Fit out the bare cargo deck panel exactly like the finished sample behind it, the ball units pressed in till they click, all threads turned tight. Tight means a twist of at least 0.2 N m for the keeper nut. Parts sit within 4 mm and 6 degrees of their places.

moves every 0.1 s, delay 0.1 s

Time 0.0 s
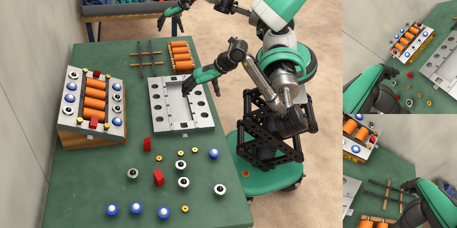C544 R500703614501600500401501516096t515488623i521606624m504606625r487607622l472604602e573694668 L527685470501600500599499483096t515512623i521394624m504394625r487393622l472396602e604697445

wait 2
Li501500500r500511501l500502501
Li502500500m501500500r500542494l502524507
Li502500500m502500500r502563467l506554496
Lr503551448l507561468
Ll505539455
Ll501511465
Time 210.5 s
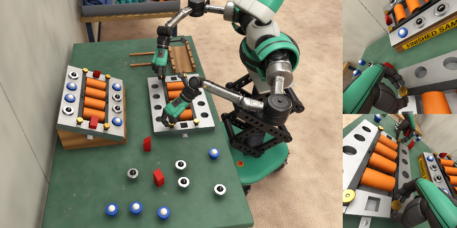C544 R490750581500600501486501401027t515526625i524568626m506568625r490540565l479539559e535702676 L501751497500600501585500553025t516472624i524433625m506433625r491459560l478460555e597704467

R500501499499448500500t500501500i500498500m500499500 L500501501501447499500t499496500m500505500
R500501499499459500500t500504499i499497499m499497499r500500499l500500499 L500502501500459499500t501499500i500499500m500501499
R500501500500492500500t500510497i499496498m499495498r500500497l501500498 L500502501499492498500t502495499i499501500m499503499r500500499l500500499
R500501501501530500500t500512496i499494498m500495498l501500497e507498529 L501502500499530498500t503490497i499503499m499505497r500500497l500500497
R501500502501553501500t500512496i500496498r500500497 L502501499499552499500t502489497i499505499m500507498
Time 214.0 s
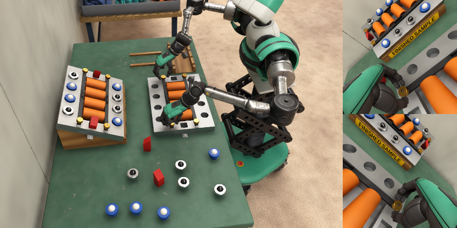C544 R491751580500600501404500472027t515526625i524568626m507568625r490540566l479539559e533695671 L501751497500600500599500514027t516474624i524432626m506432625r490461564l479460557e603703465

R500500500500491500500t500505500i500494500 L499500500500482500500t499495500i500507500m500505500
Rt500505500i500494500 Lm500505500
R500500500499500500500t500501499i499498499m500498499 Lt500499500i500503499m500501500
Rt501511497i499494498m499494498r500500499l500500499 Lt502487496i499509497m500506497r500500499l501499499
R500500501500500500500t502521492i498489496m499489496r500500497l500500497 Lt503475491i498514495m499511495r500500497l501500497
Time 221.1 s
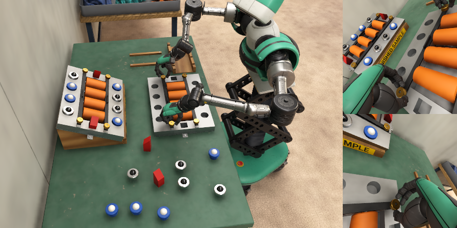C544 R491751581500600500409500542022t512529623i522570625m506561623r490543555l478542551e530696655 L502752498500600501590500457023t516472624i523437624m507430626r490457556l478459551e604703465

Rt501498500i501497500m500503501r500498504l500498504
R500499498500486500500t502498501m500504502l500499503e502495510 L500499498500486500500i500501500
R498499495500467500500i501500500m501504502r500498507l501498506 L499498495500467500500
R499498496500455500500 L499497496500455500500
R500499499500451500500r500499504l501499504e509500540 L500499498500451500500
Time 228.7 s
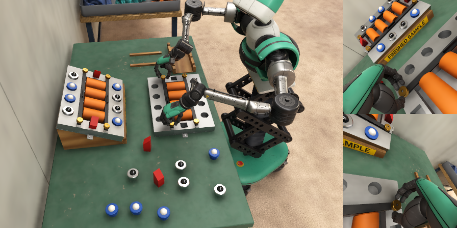C544 R490751581500600500409500542027t514525624i524568626m506568626r490540563l478540557e530696654 L501751496500600501600500501020t509470622i524432626m505438623r490458557l478459552e605702465

Rr500500502 L500501501500465500500t506505503i500502500m501497502r500501504l501501504
L500501501499479500500t506506503i500506500m501495503r500502509l501502508
L500501500499490500500m501495503
Li500506500m500497501
Lt501491498i499503499m500503499
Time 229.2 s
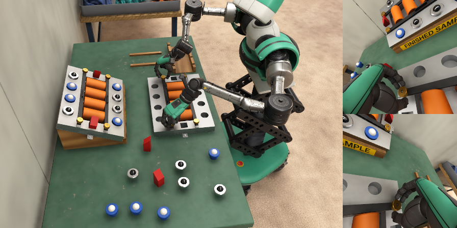C544 R490751581500600500409500542027t514525624i524568626m506568626r490540565l479539559e530696654 L501751497500600500591500541025t515475625i524436626m506434625r490460565l479461559e600703466

L501499500t502479495i498508497m500509497r500499498l500499498
Lt503472490i497512495m500513495r500500497l501500497
Lt502481494i498510496m500507497l501500497
Lt502481494i498512496m499508497r500500497l501499497
L500499500500509500500r500500497l501500497
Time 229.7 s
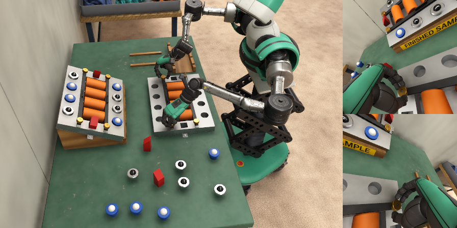C544 R490751581500600500409500542027t514525624i524568626m506568626r490540565l479539559e530696654 L501752497500600500591500542018t515470624i523436625m506437624r491460563l479461557e600703466

L500499500500520500500l500500498
L500499501500528500500t501480493r500500497l500500498
L500499502500531500500t500479493i499513496l500500498
L501499502500532500500t499480493r499499497l500499498
L501499503500532500500t497478492i498515495m501508497l500499498
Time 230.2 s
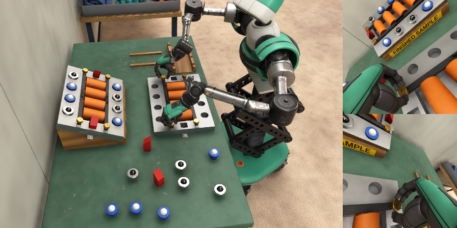C544 R491751580500600500409500542027t514525624i524568626m506568626r490540565l479539559e530696654 L501751496500600500600500504017t519469624i524436625m505438624r491460559l479460553e604703465

L502499503500532500500t496476490i497516494m501509496
L502499502500531500500t496474490m501512495r500499499l500499499e498497500
L502499502500523500500t494475490i498515495
Li498512496r500498499l500499499
L502499501500503500500t493476490m500514494
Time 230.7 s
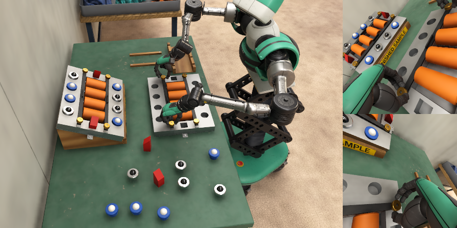C544 R490751581500600500409500542027t514525624i524568626m506568626r490540565l479539559e530696654 L501751497500600500591500458015t520468624i524440624m506436625r490459557l478459551e604702465

L502499500500501500500
hold
Lt494476490i499507497m500516492
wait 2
Lt495484495i499504499m499511496
Lt499496499i500501500m500503499
Lt500501500i500499500m500499500
Lt500501500i500499500
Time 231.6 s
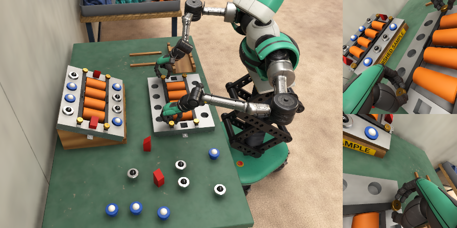C544 R490751581500600500409500542027t514525624i524568626m506568626r490540565l479539559e530696654 L501751498500600501590500457015t518468624i523441624m506434625r490457556l478458551e604702465

Lt499502500i500498500m500499500
Lt499503500i500498500m500498500
Li499498500
L500500499i499499499
R500496500 L500497499i499499499
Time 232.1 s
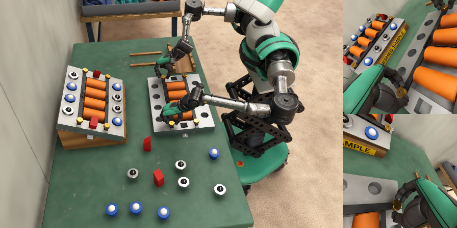C544 R490751581500600500409500542027t514525624i524568626m506568626r490540565l479539559e530696654 L502751498500600500590500457022t518471624i523437624m506431625r490457556l478458551e604702465

R500484501 L500486499m500501500
R500470505 L496475496t499505500i500496500m500498500r500501502l500501501
R498459516e504479515 L486470485500499500500t498510500i501489501m500493500r500501504l500502504
R494457531 L475472473500496500500l501503504
R490465548500497500500 L465479463500488500500i501493501r500501506l501501505
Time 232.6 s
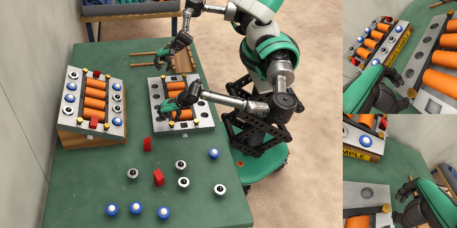C544 R490738585499600500409499542027t514525624i524568626m506567626r490540565l479539559e531691657 L498742493500600500591500458035t517478624i523429624m506427625r490458559l478460553e602701466

R488477559500494499500 L460488458500482500500
R487486565500494499500e522498558 L459494457500480500500t499501501r500501505l500500503
R487492566500495500500e526501555 L462496460500482500500r500500502
R487497566501495500500e529504551 L470498467499487501500r500500502l500500502
R487500566501495500500e531507546 L479500477499491501500r500500501
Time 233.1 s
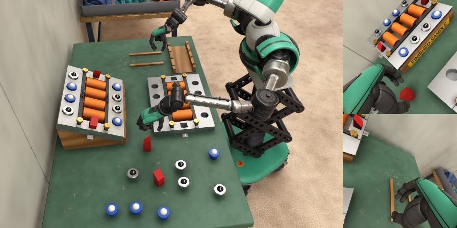C544 R483729615500600500406500534027t514525624i524568626m506567626r490540565l479539559e540688683 L478737473501600501599499485043t515482625i524425625m506424625r490460565l478461558e586701471

R487499566500495500500e533507541 L489499488
R487499566500495500500e534508537 L497500496
R487499566500495500500e534508532
R487500565500495500500
R487499565500495500500
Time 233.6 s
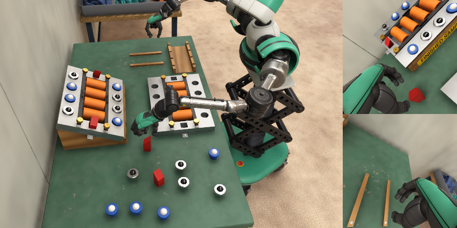C544 R476729649500600500403500525027t514525624i524568626m506567626r490540565l479539559e557692704 L475737468500600500600500490042t515482625i524425625m506424625r490460566l478461559e581701473

R487501566501495500500
R487500565501495500500
R488500560500496501500
R491499549500497501500
R494499535500498500500
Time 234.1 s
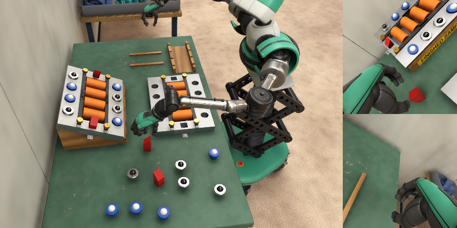C544 R469730681500600500401500517027t514525624i524568626m506567626r490540565l479539559e569695713 L475737468500600500600500490042t515482625i524425625m506424625r490460566l478461559e581700473

R497499517
R499500505
hold
hold
hold
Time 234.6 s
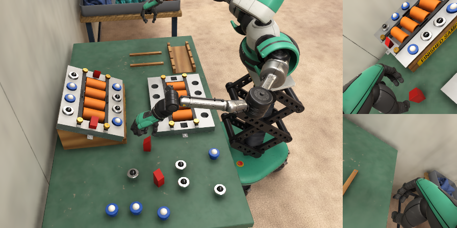C544 R468729687500600500401500516027t514525624i524568626m506567626r490540565l479539559e571696714 L475737468500600500600500490042t515482625i524425625m506424625r490460566l478461559e581700473

hold
L500499501
hold
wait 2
L500512503500499500500
L500524505
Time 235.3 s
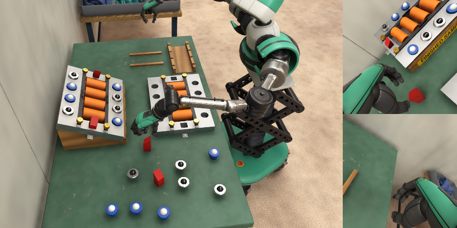C544 R468729687500600500401500516027t514525624i524568626m506567626r490540565l479539559e571696714 L474737469500600500600500491042t515482625i524425625m506424625r490460566l478461559e581700473

L500533504500499499500
L500533503500499500500e502507499
L500529502e502505499
L500521500
L501511500
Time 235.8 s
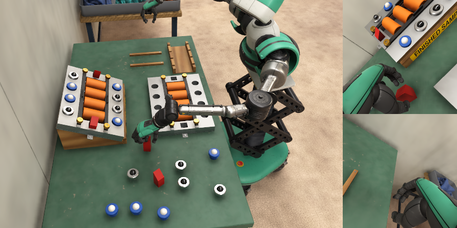C544 R468729687500600500401500516027t514525624i524568626m506567626r490540565l479539559e571696714 L474752470500600500600500492042t515482625i524425625m506424625r490460566l478461559e582704473

hold
hold
hold
Lt500494500i500505501m500506500
L500500499i500510501m500511500
Lt500494500i500510500m500505500
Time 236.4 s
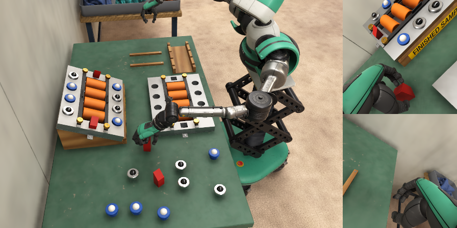C544 R468729687500600500401500516027t514525624i524568626m506567626r490540565l479539559e571696714 L475754470500600500600500492037t515479625i524427626m506427626r490460566l478461559e582705473

Lt500494500m500506500
Lt500498500m500499500
Lt500494499i499504499m500503499
Lt501489497i499507498m500505498r500500497l501500498
Lt501485495i499509497m500508497
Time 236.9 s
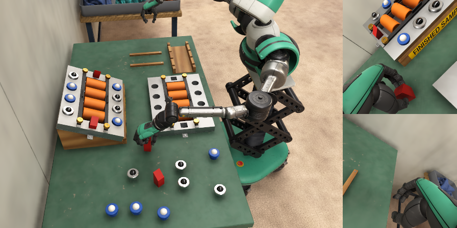C544 R468729687500600500401500516027t514525624i524568626m506567626r490540565l479539559e571696714 L475754470500600500600500492027t515475625i524434626m506433625r490460566l478461559e582705473

L500491501t501486496r500500497l501499497
L501475504t501485496i498510498m499508498r500500497
L504460515500501500500i498509498r500500497l500500498
L509454533500503500500t502484496r500500497l500500498
L514460550500510500500
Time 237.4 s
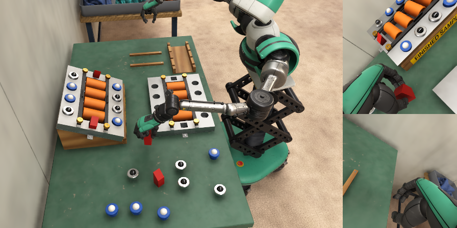C544 R468729687500600500401500516027t514525624i524568626m506567626r490540565l479539559e571696714 L475744474500600500600500491025t515475624i524435626m506434626r490460561l479460555e583703472

L517472561500519500500r500499497l500499498
L518485566500525500500e501495499
Re501496501 L518493569500528499500
L518497570500529499500r499499498l500499498
L518499571500529500500
